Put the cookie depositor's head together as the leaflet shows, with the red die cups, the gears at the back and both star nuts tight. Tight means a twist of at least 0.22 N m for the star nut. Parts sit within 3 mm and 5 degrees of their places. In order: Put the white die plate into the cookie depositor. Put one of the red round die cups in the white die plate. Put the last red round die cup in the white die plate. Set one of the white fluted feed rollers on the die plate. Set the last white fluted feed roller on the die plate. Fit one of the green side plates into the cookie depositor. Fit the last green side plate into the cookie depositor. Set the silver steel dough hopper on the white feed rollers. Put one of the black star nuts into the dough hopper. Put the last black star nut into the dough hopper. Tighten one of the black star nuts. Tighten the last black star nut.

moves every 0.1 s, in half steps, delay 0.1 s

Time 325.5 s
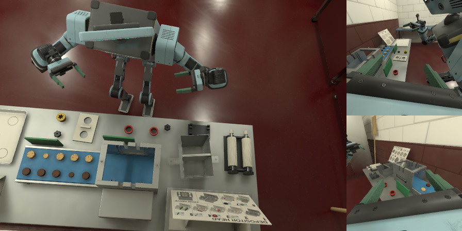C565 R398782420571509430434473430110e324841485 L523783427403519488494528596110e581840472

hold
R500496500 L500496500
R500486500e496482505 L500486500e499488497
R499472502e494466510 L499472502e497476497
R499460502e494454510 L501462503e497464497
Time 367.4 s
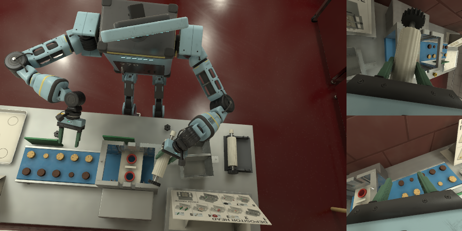C565 R400794343483558420402500521068e343758424 L509800330452583472413457523053e583786399

L398506490492490484500
L399510492490486478500
L401514493488484476500
L405518495487484473500
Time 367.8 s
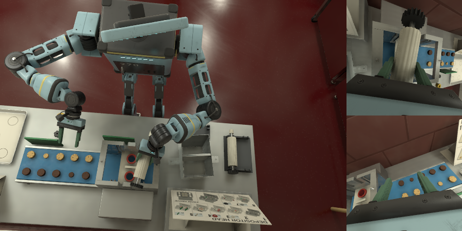C565 R400794343483558420402500521068e343758424 L486803327468587463405472516053e565784389

L412522498486484470500
L422522500486484470500
L439518501490486476500
L459510500492490484500
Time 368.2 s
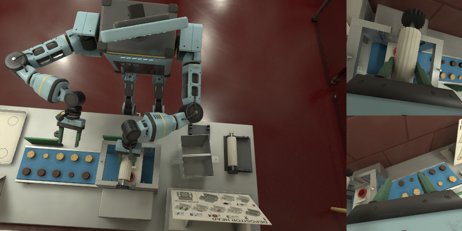C565 R400794343483558420402500521068e343758424 L467809325494587452400496505053e538779383

L480504500495496491500
hold
hold
hold
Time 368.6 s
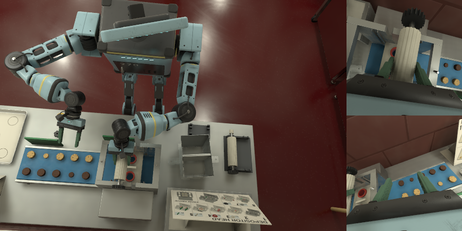C565 R400794343483558420402500521068e343758424 L464810325498587450400500503053e533779383

L502512501
L504526502499500497500
L504530502
L502524501
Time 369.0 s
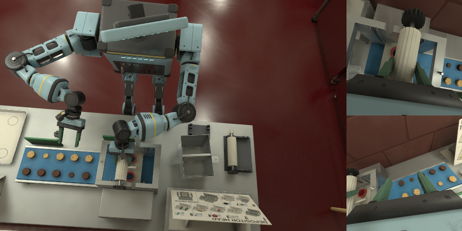C565 R400794343483558420402500521068e343758425 L465815325499587450400501503053e534781384

L501524503
L501526503
L499532502
L500540500
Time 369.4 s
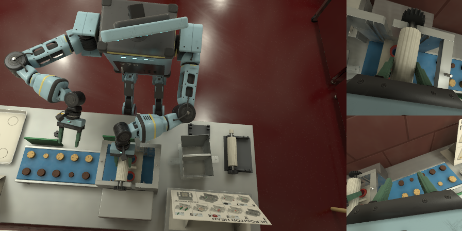C565 R400794343483558420402500521068e343758425 L465820325499587450400501502053e534783385

L502538501
L501528503
L501524503
L499518502
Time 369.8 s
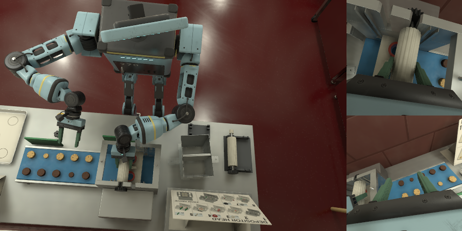C565 R400794343483558420402500521068e343758425 L465829325499587450400501502053e534787386

L499508502
hold
L501498503
hold
L502502501502500501521
hold
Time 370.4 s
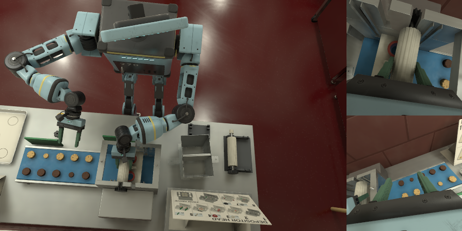C565 R400794343483558420402500521068e343758425 L465831325499586449400501503053e534788387

hold
hold
L499496502
L500478511
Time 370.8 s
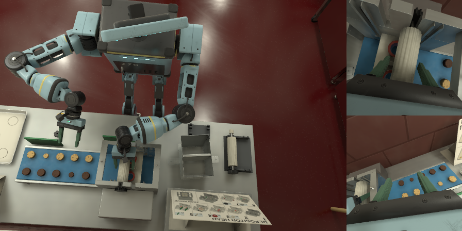C565 R400794343483558420402500521068e343758425 L465831325499586450400500503074e534788387

L502460522
L508446527493502501500
L516440524485504505500
L529436519477506508500
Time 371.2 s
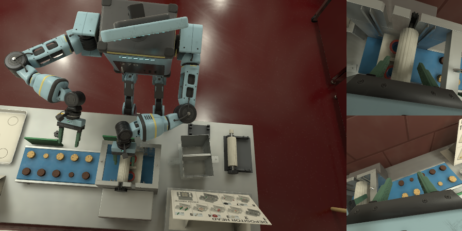C565 R400794343483558420402500521068e343758425 L466822330497585447400499504074e540786386

L541438517470508509500
L560446517470506505500
L582458517475502498500
L599476513485496489500
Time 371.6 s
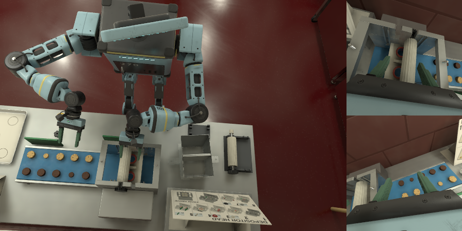C565 R400794343483558420402500521068e343758425 L477809334491572431400497509074e557785387

L608492511492492484500
L611498510494490482500
L611500510494490482500
L611500510495488481500
